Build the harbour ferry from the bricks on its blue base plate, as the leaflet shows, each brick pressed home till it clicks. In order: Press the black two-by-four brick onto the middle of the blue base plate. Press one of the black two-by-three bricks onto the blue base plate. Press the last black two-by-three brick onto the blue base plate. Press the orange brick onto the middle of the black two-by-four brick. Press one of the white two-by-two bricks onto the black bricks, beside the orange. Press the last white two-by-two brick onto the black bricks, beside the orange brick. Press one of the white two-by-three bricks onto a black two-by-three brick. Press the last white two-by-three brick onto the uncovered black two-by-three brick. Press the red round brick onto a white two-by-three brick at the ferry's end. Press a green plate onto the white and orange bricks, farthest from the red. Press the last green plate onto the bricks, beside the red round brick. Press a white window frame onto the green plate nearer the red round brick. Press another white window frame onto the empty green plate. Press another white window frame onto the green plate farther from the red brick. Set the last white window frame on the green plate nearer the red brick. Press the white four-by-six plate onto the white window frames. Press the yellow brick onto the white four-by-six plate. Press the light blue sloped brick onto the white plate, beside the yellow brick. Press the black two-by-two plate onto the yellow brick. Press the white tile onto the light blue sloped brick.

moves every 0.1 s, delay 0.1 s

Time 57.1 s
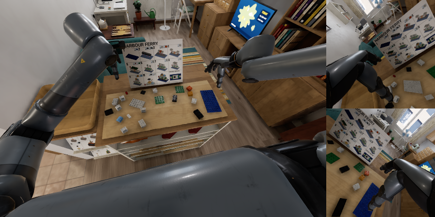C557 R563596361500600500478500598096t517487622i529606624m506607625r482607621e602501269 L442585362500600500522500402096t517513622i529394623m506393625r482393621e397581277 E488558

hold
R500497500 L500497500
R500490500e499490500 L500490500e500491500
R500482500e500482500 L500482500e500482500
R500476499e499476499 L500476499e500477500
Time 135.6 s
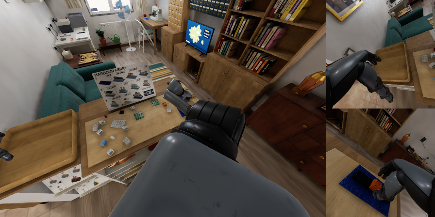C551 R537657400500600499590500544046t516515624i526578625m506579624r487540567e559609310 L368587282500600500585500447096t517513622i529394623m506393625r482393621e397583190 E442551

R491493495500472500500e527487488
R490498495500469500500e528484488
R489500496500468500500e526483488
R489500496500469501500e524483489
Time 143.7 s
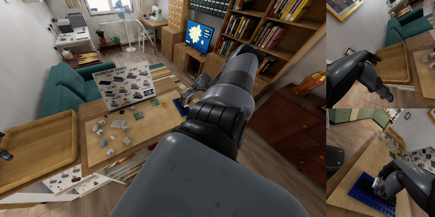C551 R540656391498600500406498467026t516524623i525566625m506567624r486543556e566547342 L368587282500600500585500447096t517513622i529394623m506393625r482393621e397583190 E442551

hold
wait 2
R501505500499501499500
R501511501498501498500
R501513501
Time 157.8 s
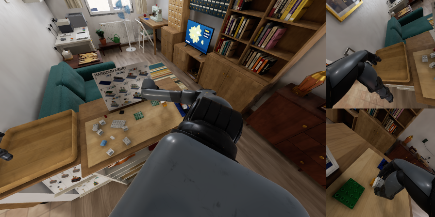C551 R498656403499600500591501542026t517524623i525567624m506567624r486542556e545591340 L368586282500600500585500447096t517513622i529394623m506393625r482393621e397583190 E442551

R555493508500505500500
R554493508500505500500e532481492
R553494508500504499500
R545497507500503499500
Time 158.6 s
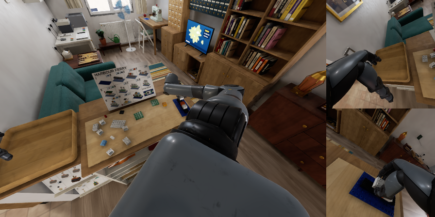C551 R534654409500600499594500533026t517524623i525567624m506567624r486542556e567580334 L368586282500600500585500447096t517513622i529394623m506393625r482393621e397583190 E442551

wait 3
R500500500
hold
hold
R500506499500501501500
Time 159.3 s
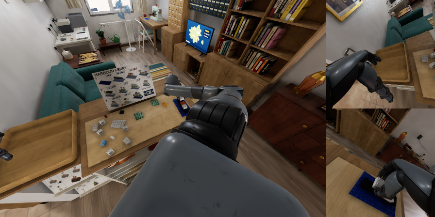C551 R534656409500600500594500533026t517524623i525567624m506567624r486542556e566581333 L368586282500600500585500447096t517513622i529394623m506393625r482393621e397583190 E442551

R501512499
R501513499
R500511499
R500509499500500501500
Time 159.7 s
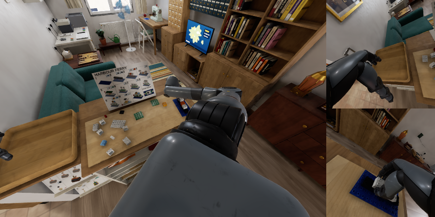C551 R535659408500600500595501533026t517524623i525567624m506567624r486542556e566583333 L368586282500600500585500447096t517513622i529394623m506393625r482393621e397583190 E442551

R500506499
R499502499
R499500498
R500501498
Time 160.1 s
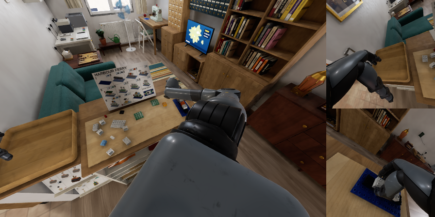C551 R534662408499600500595501532026t517524623i525567624m506567624r486542556e565584333 L368586282500600500585500447096t517513622i529394623m506393625r482393621e397583190 E442551

R502501498
R502500500
R502500501
R501501502
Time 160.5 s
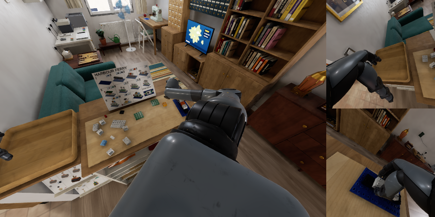C551 R535662408499600500595501533026t517524623i525566624m506567624r486542556e566584332 L368586282500600500585500447096t517513622i529394623m506393625r482393621e397583191 E442551

R499501502
R498500501
R499500499
hold
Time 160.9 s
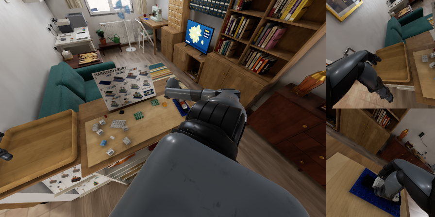C551 R535662408499600499595501533026t516524623i525566624m506567624r486542556e565584333 L368586282500600500585500447096t517513622i529394623m506393625r482393621e397583190 E442551

hold
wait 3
R500502500t503527492i499486496m500488496
R500504500t504534488i499482495m500484494
R500507499t505535487i499482494r500501500
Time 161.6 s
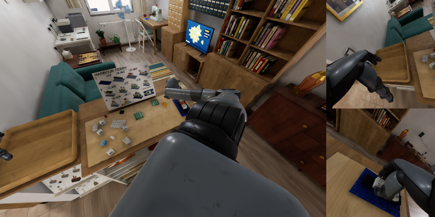C551 R535662408499600500595501533026t516524623i525566624m506567624r486542556e565584333 L368586282500600500585500447096t517513622i529394623m506393625r482393621e397583190 E442551

R500510499
R501511500i499481494m500484494e498501501
R501511500
R501511500499500501500
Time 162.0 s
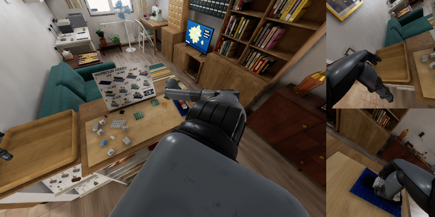C551 R535663409499600500595501533025t516525623i525566624m506567624r486543556e565584334 L368586282500600500585500447096t517513622i529394623m506393625r482393621e397583191 E442551

hold
hold
hold
hold
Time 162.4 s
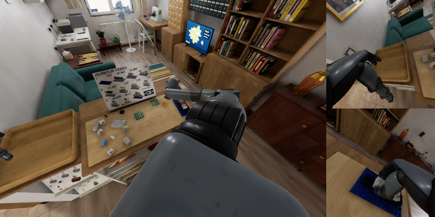C550 R535663409498600500594501533025t516525623i525566625m506567624r486543556e565584334 L368586282500600500585500447096t517513622i529394623m506393625r482393621e397583192 E442551

R501506500
R501502500t503527491i499486495m500487495
R500502500t501509498i500495499m500495499
Rt500499500i500501500m500501500
R500502499t500499500
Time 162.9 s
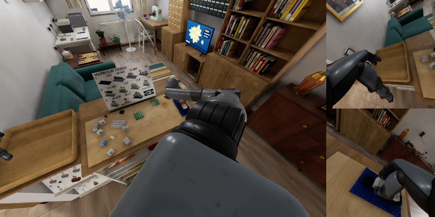C551 R535663408498600500595502533026t516524623i525566624m506567624r486543556e565584333 L368586282500600500585500447096t517513622i529394623m506393625r482393621e397583190 E442551

Rt500499500i500502500m500502500
Rt500499500i500502500m500502500
Rt500495500i501507500m500506500r500499502
Rt501492500i501509500m500509500r500499505
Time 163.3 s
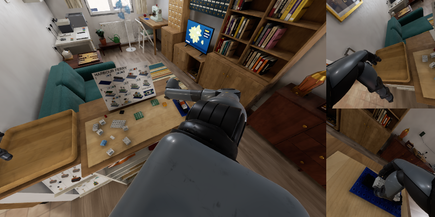C551 R535664408498600499595502533031t516522623i525569625m506569624r486543556e565584333 L368586282500600500585500447096t517513622i529394623m506393625r482393621e397583190 E442551

R500499500t501494500m500507500r500499505
Rt501498500r500499505
Ri500501500r500499505
Rt500501500r500499504
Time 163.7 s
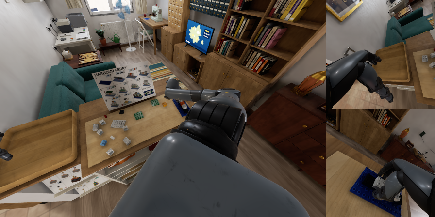C551 R535664408498600499595502533045t517515623i526577625m506577624r487542562e565584333 L368586282500600500585500447096t517513622i529394623m506393625r482393621e397583191 E442551

Rr500499503
Rr500499502
hold
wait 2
R500491500t500499500i500501500m500501500
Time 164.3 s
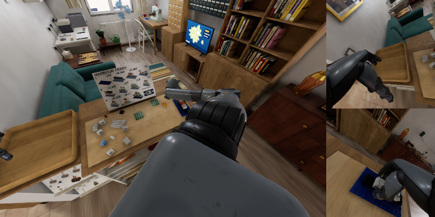C551 R535664408498600499595502533045t517516623i526577625m506577624r487540567e565584333 L368586282500600500585500447096t517513622i529394623m506393625r482393621e397583190 E442551

R499481499500499500500
R495473495500494500500
R489472489500488500500
R481481483500479499500e516480496
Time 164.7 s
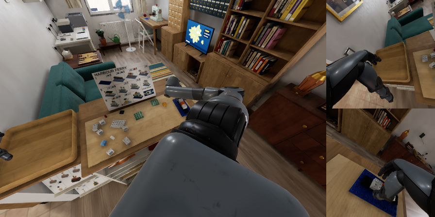C551 R534657407498600499593502536046t517515623i526578625m506578624r487540567e568580332 L368586282500600500585500447096t517513622i529394623m506393625r482393621e397583190 E442551

R474493478500473499500e514483495 L500500499
R471500476500470500500e513484494
R471501476500469501500e511485495
R472502475500469500500e510485496
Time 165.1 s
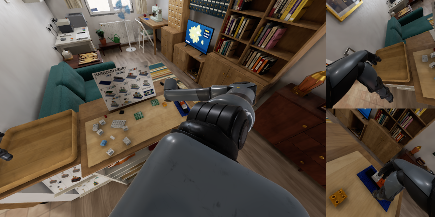C551 R524652399499600499574501567046t517515623i526578625m506578624r487540567e574573330 L368586282500600500585500447096t517513622i529394623m506393625r482393621e397583190 E442551

R472501475500470500500e508486497
R471501475500470500500e506485499
R471501476500469501500
R472502476499469501500
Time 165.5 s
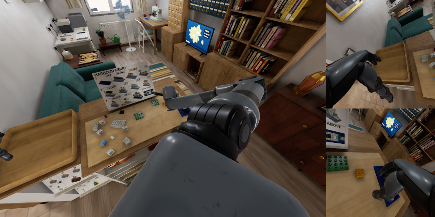C551 R511653388500600499537501593046t517515623i526578625m506578624r487540567e577567329 L368586282500600500585500447096t517513622i529394623m506393625r482393621e397583190 E442551

R472502476500470500500
R471501476500470500500e499489504
R471501477500469501500e497487506
R470501481500469501500
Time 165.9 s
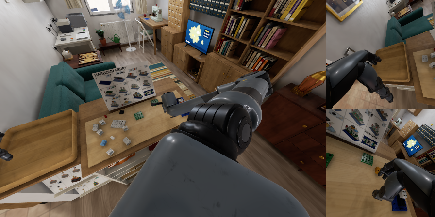C551 R499653377501600499492501600046t517515623i526578625m506578624r487540567e578562330 L368586282500600500585500447096t517513622i529394623m506393625r482393621e397583190 E442551

R468501485500469501500
R466501487500470501500
R465501486499470500500
R465501485499469500500
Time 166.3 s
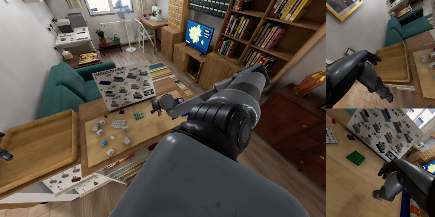C551 R486654370501600500448501586046t517515623i526578625m506578624r487540567e574559334 L368587282500600500585500447096t517513622i529394623m506393625r482393621e397583190 E442551

R465501484500469501500
R466501481500470501500
R466500479500470501500
R466500477500469501500
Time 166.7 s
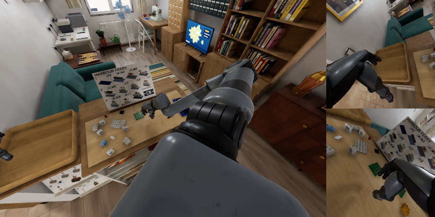C551 R471655362502600500416501554046t517515623i526578625m506578624r487540567e567558340 L368587282500600500585500447096t517513622i529394623m506393625r482393621e397583190 E442551

R467501476499469501500
R468501475499470501500
R470500473500470500500
R472500471500469500500
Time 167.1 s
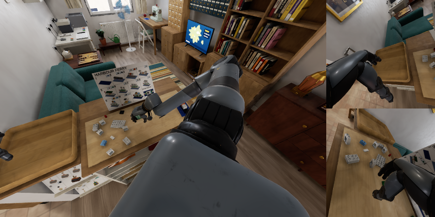C551 R457655351501600500401501511046t517515623i526578625m506578624r487540567e556558347 L368587282500600500585500447096t517513622i529394623m506393625r482393621e397583190 E442551

R473501470500469500500
R475503469500469501500
R477506469500469500500
R480508470500470500500
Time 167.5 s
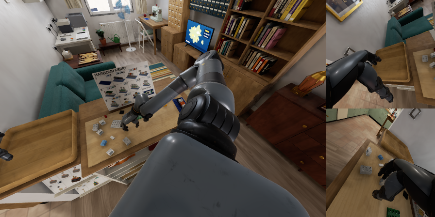C551 R446656338500600501406500466046t517515623i526578625m506578624r487540567e541557354 L368587282500600500585500447096t517513622i529394623m506393625r482393621e397583190 E442551

R483507470499471500500
R487505475499476500500
R490503481500482500500
R495502490500491500500
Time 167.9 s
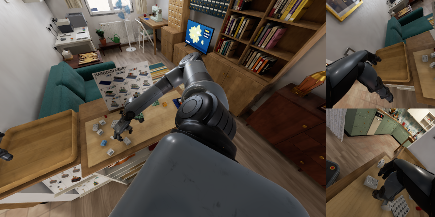C551 R439659326500600500427500431046t517515623i526578625m506578624r487540567e527561356 L368587282500600500585500447096t517513622i529394623m506393625r482393621e397583190 E442551

hold
hold
R501500500500500500500
hold
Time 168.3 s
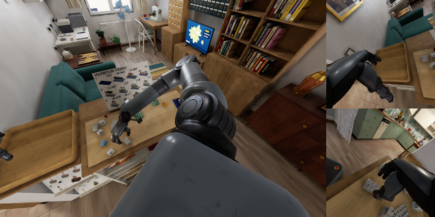C551 R437660324500600500433500426046t517515623i526578625m506578624r487540567e524562356 L368587282500600500585500447096t517513622i529394623m506393625r482393621e397583190 E442551

R500500500
hold
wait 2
R501509501500499500500
R502517501
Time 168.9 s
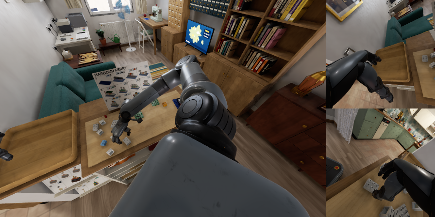C551 R437660324500600500433500426046t517515623i526578625m506578624r487540567e524562356 L368587282500600500585500447096t517513622i529394623m506393625r482393621e397583190 E442551

R502519501500499500500
R500516501
R500513500
R501508500
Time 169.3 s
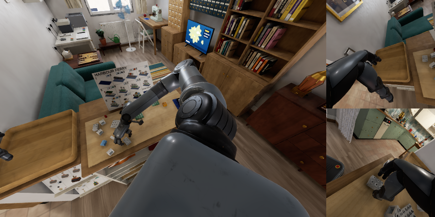C551 R438667324500600500434500425046t517515623i526578625m506578624r487540567e522567355 L368587282500600500585500447096t517513622i529394623m506393625r482393621e397583190 E442551

R500504500
R500501500
hold
Rt500503500i500497500m500498500
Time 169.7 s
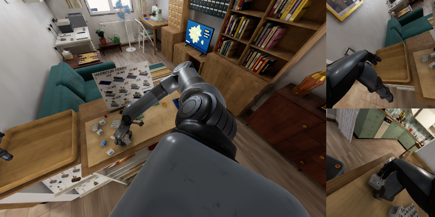C551 R438670324500600500434500425046t517515623i526578625m506578624r487540567e522568355 L368587282500600500585500447096t517513622i529394623m506393625r482393621e397583190 E442551

Rt500505500i500495500m500495500
Rt500505500
Rt500504500i500495500m500495500
Rt500504500i500495500m500495500
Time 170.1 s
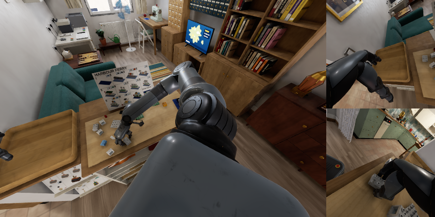C551 R438669324500600500434500425037t517520623i526574625m506574624r487540567e522568355 L368587282500600500585500447096t517513622i529394623m506393625r482393621e397583190 E442551

Ri500495500m500495500
Rt500504500i499495500m500495500
Rt500504500i499495500m500495500
Rt500499500i500497500m500498500
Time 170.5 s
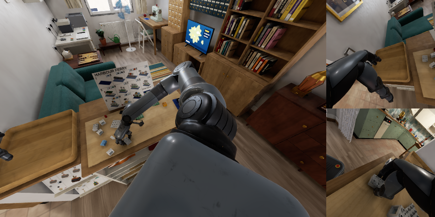C551 R438669324500600500434500425029t517523624i525568625m506568625r487540567e522568355 L368587282500600500585500447096t517513622i529394623m506393625r482393621e397583190 E442551

Rt500506499i500497499m500498499r500500499
Rt501514497i500494498m500495498r500500497
Rt502520495i499492497m500493497
Rr500500497
Rt502519495i499490497m500491497r500500497
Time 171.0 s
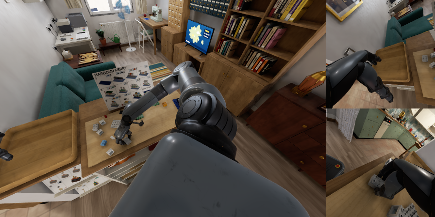C551 R438669324500600500434500425027t517524623i525567624m506567624r487540564e522568355 L368587282500600500585500447096t517513622i529394623m506393625r482393621e397583190 E442551

Rt502518496i499490498r500500497
Rr500500497
Rr500500497
R500499500
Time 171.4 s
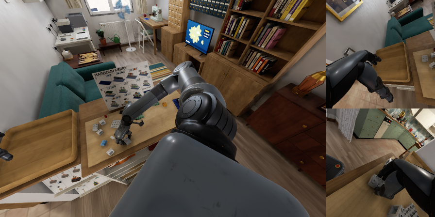C551 R438669324500600500434500425026t517524623i525567625m506567624r487540561e522568355 L368587282500600500585500447096t517513622i529394623m506393625r482393621e397583190 E442551

R500493500t502518495r500501498
R502486503
R508484514500502500500
R515486525500504500500r500501499
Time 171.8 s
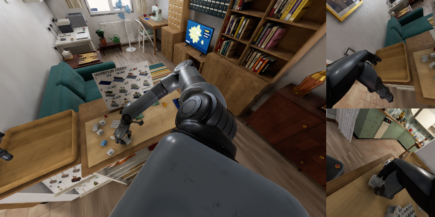C551 R438667325500600500434500425026t517524623i525567625m506567624r487541558e523566355 L368587282500600500585500447096t517513622i529394623m506393625r482393621e397583190 E442551

R522489536500506500500
R528493541500506500500
R532495542500506500500r500501499e523484498
R534496540500506500500e522484497
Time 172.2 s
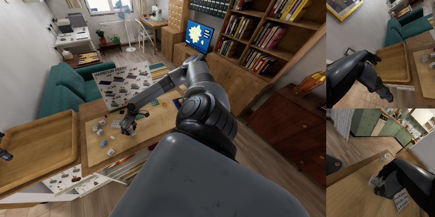C551 R447662339500600501429500430026t517524623i525567625m506567624r487542557e532560355 L368587282500600500585500447096t517513622i529394623m506393625r482393621e397583190 E442551

R536495538500505500500e521484496
R538495536500505500500e521484495
R541495533500505500500e520484493
R543496531500505500500e518485494
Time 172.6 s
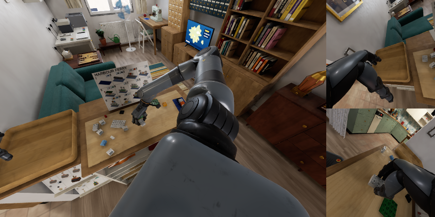C551 R462659355499600501423500436026t517524623i525567625m506567624r486543557e542552354 L368586282500600500585500447096t517513622i529394623m506393625r482393621e397583190 E442551

R545496529500505500500
R546496526500505500500
R548496522500505499500
R549496520500505499500
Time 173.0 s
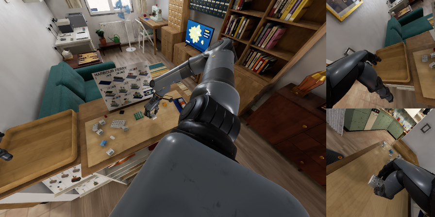C551 R481657368499600501418499442026t517524623i525567625m506567624r486543557e550546350 L368586282500600500585500447096t517513622i529394623m506393625r482393621e397583190 E442551

R550496516499505500500
R548496513500505500500
R536497508500504500500
R522498504
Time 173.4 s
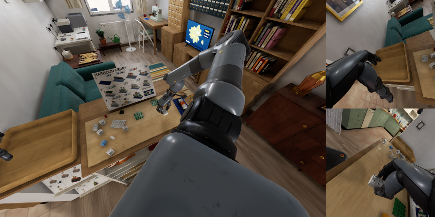C551 R502656375499600501414500449026t517524623i525567625m506567624r486543557e554539347 L368586282500600500585500447096t517513622i529394623m506393625r482393621e397583190 E442551

R514499502499501499500
R513499502500502499500e507500496
R513499501e511502494
R516499501500502500500e512502493
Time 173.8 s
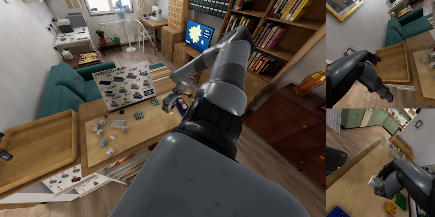C551 R510655377499600501413500451026t517524623i525567625m506567624r486543557e556537346 L368586282500600500585500447096t517513622i529394623m506393625r482393621e397583190 E442551

R516498501e510501494
R516498501500502500500e509499494
R519498501500502500500e512500492
R523497501500503500500e514500491
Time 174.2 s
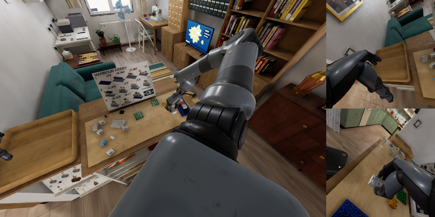C551 R516654377499600501412500453026t517524623i525567625m506567624r486543557e560538343 L368586282500600500585500447096t517513622i529394623m506393625r482393621e396583190 E442551

R525497500500503500500e513498491
R526497500500503500500e513499491
R534496505500504500500e521504485
R542495512500506500500e528513481
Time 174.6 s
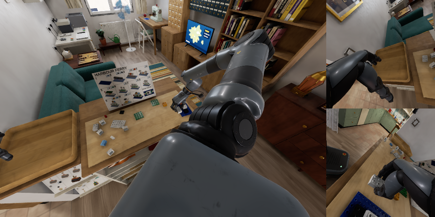C551 R526653377499600501410499457026t517524623i525567625m506567624r486543557e566537340 L368587282500600500585500447096t517513622i529394623m506393625r482393621e397583190 E442551

R539498514500506500500e525517482
R529503513500504500500e517520487
R517508509e509520494
R507510504e504516498
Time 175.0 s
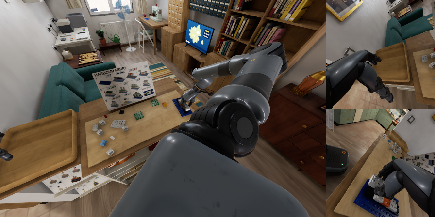C551 R541652383499600501407499464026t517524623i525567625m506567624r486543557e576544333 L368586282500600500585500447096t517513622i529394623m506393625r482393621e396583190 E442551

R500507501
hold
R500500499
hold
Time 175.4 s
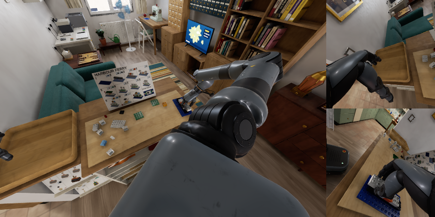C551 R543655384499600501407499464026t517524623i525567625m506567624r486543557e577548332 L368587282500600500585500447096t517513622i529394623m506393625r482393621e397583190 E442551

hold
hold
hold
R500506500500501500500e504509498
